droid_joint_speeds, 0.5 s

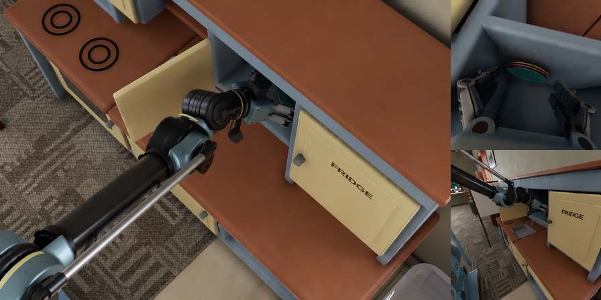R joints -103 39 124 -30 42 31, 125 961 267, 16 80 -58, -99 13 -9, 104. Camera 540 410 1461, -32 27 -91, 70 71 -4

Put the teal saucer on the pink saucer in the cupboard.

[-0.08, -0.34, 0.24, -0.06, 0.05, 0.09, 0.00]
